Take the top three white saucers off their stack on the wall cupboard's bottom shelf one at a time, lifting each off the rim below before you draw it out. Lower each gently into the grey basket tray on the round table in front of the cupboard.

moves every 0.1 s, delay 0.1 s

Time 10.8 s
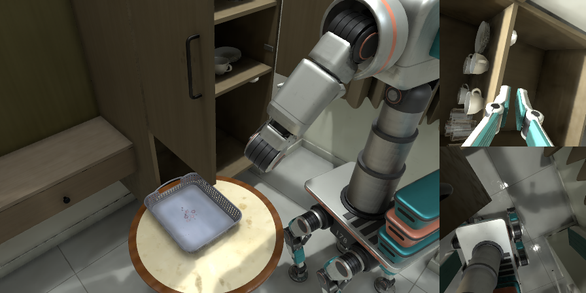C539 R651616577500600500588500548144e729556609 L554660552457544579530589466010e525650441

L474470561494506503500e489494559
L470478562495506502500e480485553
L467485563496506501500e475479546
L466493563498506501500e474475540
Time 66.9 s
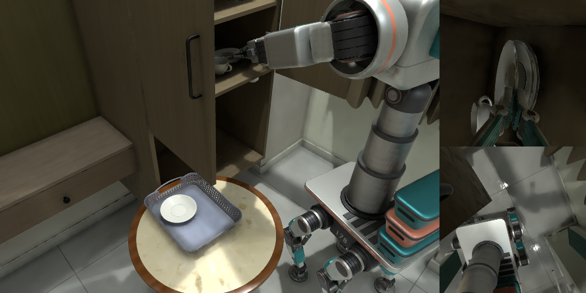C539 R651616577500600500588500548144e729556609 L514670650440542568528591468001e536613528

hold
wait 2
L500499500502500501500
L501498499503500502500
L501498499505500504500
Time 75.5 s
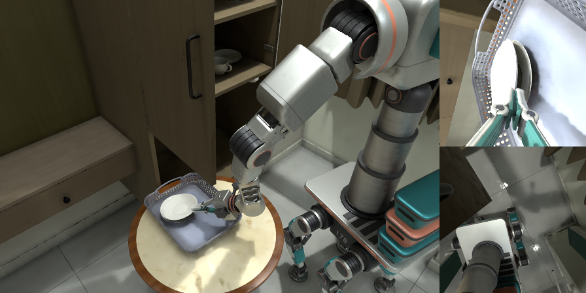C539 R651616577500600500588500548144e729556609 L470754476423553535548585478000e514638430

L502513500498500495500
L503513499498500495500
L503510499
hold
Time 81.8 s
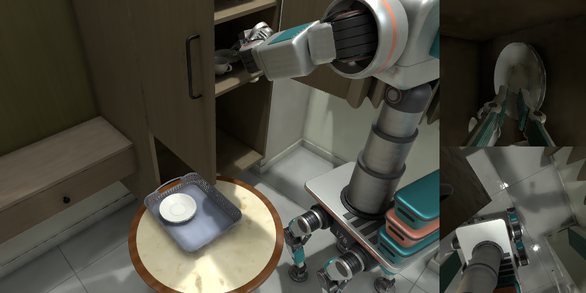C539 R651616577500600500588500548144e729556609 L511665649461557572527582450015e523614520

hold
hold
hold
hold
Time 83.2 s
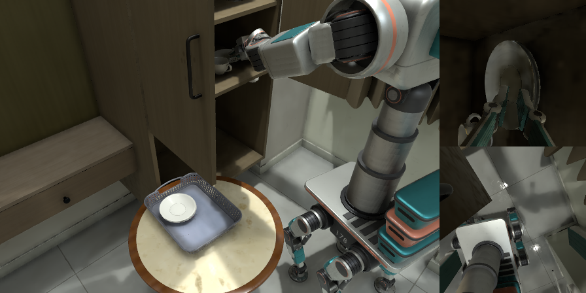C539 R651616577500600500588500548144e729556609 L509673652461557572527582450015e530615523

L503503493
L503502492
hold
L502499497
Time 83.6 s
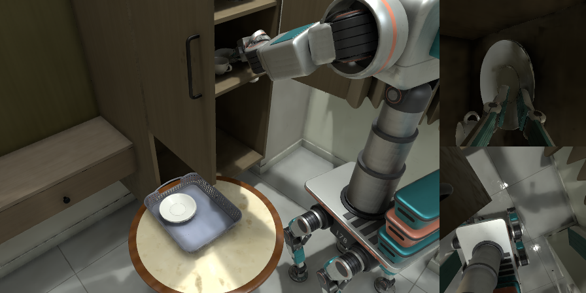C539 R651616577500600500588500548144e729556609 L510674650461557572527582450014e528616522

L500498499
L500495499
L503492495502500501500
L507489489504500502500
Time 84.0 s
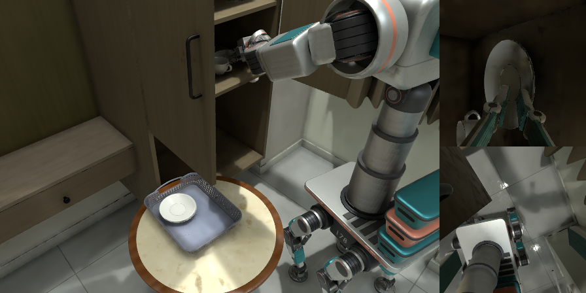C539 R651616577500600500588500548144e729556609 L510673650461557572527582450015e527617521

L513494484507500504500
L517501481509500505500
L518507483509500505500
L516509486508500504500
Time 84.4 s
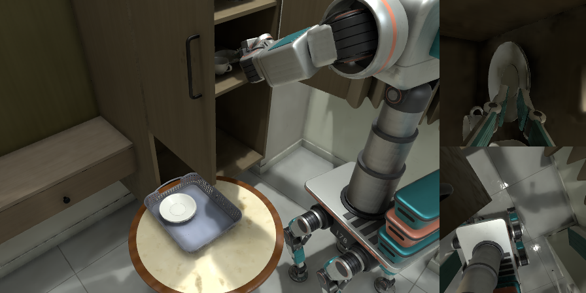C539 R651616577500600500588500548144e729556609 L514672645459550576524586456015e524621515

L511506492506500503500
hold
hold
hold
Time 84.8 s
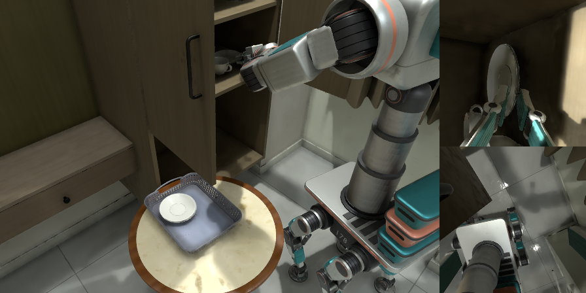C539 R651616577500600500588500548144e729556609 L518673642457544579521590461015e524627511

hold
Le497496502
Le494490504
L500500500e492485506
Le491481508
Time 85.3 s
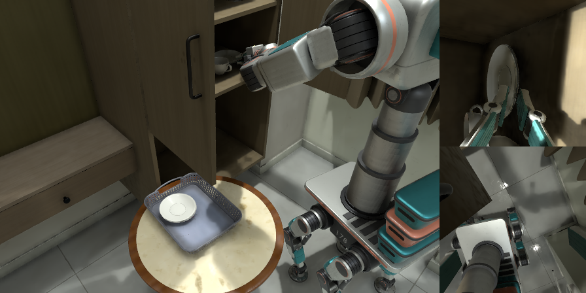C539 R651616577500600500588500548144e729556609 L518674642457544579521590462015e524626511

Le491479509
Le492479510
L498503505499501500500
L497506510499501501500
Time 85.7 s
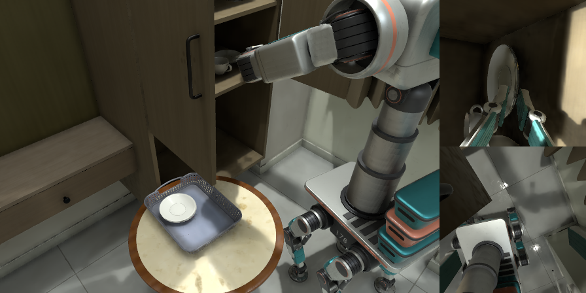C539 R651616577500600500588500548144e729556609 L518674642457543579521590462015e521620514

L496507513499502502500
L496506512
L496503509499501502500
L497502506
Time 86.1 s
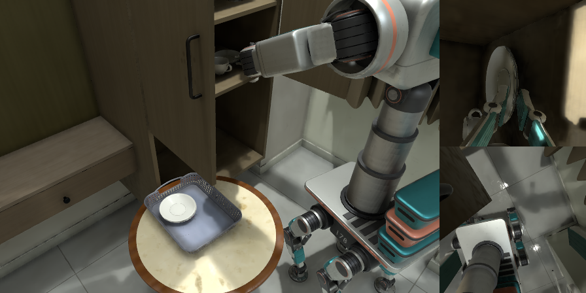C539 R651616577500600500588500548144e729556609 L516676645457543579519590461015e523617517

L497500504499501501500
L498498503499501501500
L499494503498502502500
L499491502498502504500
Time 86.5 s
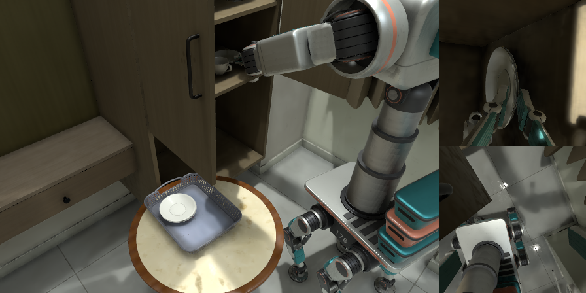C539 R651616577500600500588500548144e729556609 L516676647458544579517590460015e524617519

L500490502497502506500
L499490502496502508500
L500492504494498509500e509491512
L501494504493493510500e521494519
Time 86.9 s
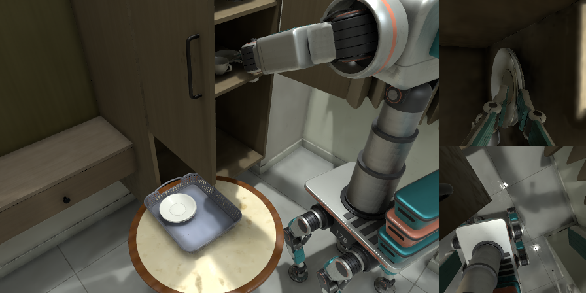C539 R651616577500600500588500548144e729556609 L515673648457544579511589457015e524615519

L502498504493488511500
L501500504494484511500
L501500504495482510500
L501501503497481508500
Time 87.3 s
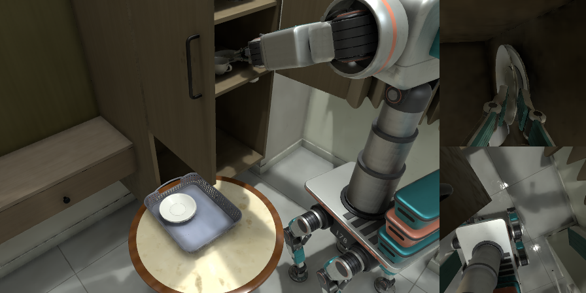C539 R651616577500600500588500548144e729556609 L515672649444543571506587451015e533614526

L502500502500481503500
L501500500505482497500
L500500500500500500500
hold
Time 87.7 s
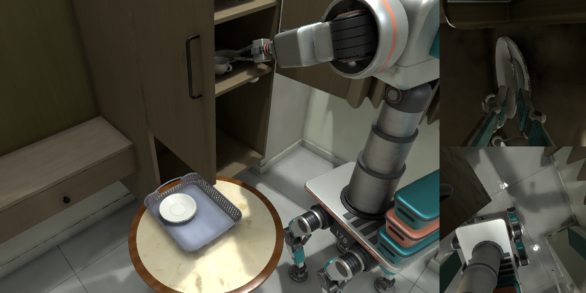C539 R651616577500600500588500548144e729556609 L516672650429541557511587452015e555613535

hold
hold
hold
hold
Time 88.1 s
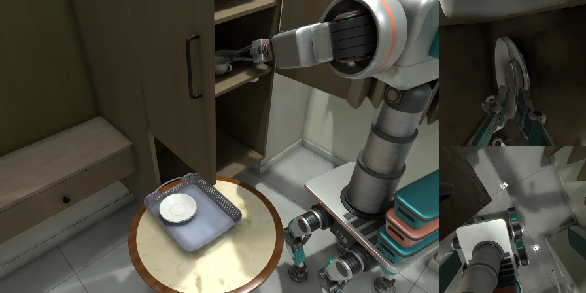C539 R651616577500600500588500548144e729556609 L515672650431541560508586450015e550614533

hold
hold
hold
hold
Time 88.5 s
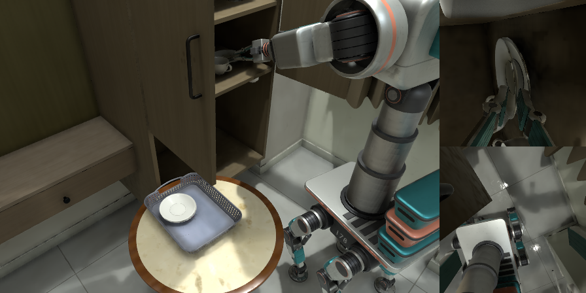C539 R651616577500600500588500548144e729556609 L515672650432541560508586450015e549614533

hold
hold
hold
hold
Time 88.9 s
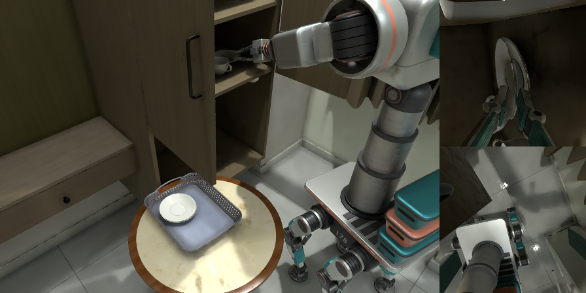C539 R651616577500600500588500548144e729556609 L516672650432541560508586450015e549614533

hold
hold
hold
L500498500505498497500
L499497500510496493500
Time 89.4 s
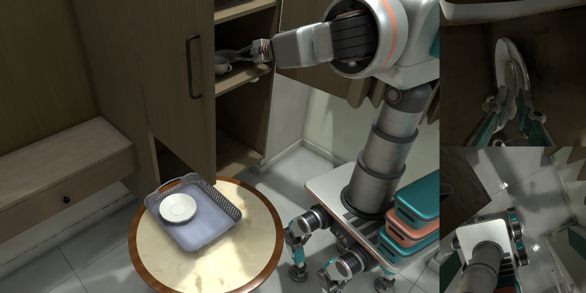C539 R651616577500600500588500548144e729556609 L516672650432541560508586450015e549614533

L499496500513494490500
L498496500514493489500
L499496500513491488500
L499498499512491488500
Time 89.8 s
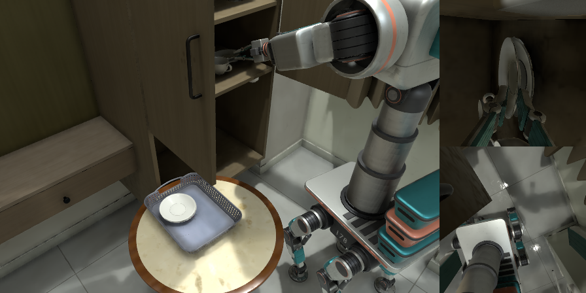C539 R651616577500600500588500548144e729556609 L515671650432540561521591463015e548615532

L500499499512492488500
L499501499511495489500
L498501499511501489500
L497502499509509490500
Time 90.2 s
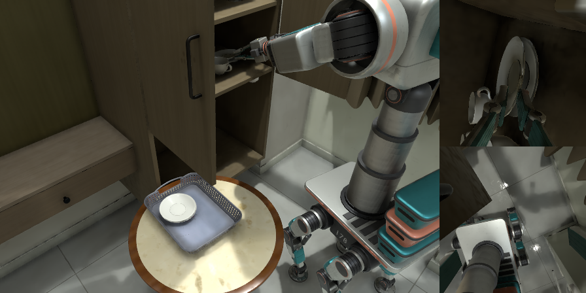C539 R651616577500600500588500548144e729556609 L515671650433542561535591477015e547616532

L496502499508514491500e449502474
L496501499508517493500
L497500500507519494500
L497501500505519496500
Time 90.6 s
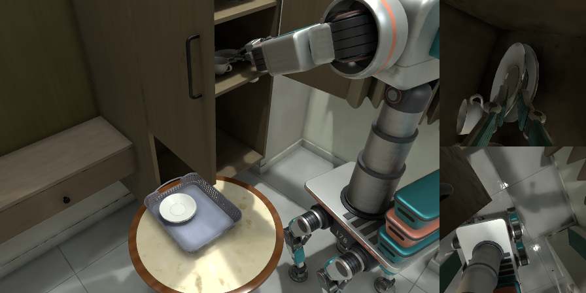C539 R651616577500600500588500548144e729556608 L514671650446541573541589480015e534617525

L498500500501517501500
L499500500497514507500
L500498501495511511500
L501498501494509513500
